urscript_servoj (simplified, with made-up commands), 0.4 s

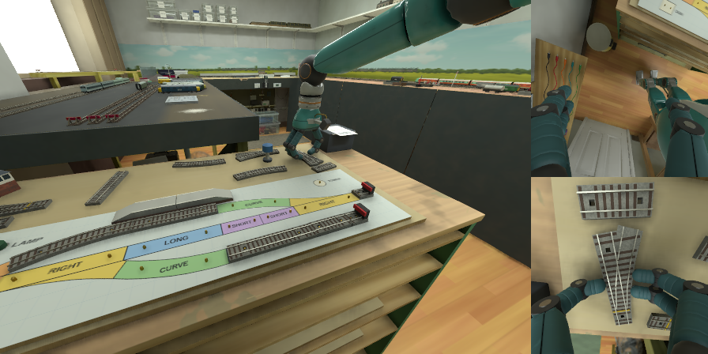R joints 67 74 -76 62 100 -68 -77, 497 -526 13, 0 1 -100, 22 98 1, 31, tips 0 -26 129, 12 24 130, -12 21 130. L joints 99 116 -60 127 122 -102 124, 272 377 342, 0 0 -100, -9 -100 0, 126, tips 0 75 145, 12 -74 147, -12 -74 147. Torso joints 474. Base. Head -43 30. Camera 174 -62 254, 64 -59 -49, -68 -73 0
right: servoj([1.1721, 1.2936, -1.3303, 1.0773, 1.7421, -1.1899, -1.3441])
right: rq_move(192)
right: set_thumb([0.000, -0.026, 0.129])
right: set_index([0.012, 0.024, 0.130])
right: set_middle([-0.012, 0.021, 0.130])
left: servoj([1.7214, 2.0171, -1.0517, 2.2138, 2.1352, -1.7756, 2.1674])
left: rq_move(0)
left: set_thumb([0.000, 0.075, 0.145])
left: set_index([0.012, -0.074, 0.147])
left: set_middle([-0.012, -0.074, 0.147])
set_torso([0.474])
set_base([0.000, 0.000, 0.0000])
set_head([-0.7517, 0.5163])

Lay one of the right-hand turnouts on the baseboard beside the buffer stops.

right: servoj([1.2047, 1.3785, -1.3160, 1.2214, 1.7309, -1.2308, -1.1283])
right: rq_move(224)
right: set_thumb([0.000, -0.022, 0.128])
right: set_index([0.012, 0.019, 0.129])
right: set_middle([-0.012, 0.018, 0.129])
set_base([0.000, 0.000, 0.0002])
set_head([-0.7488, 0.5149])
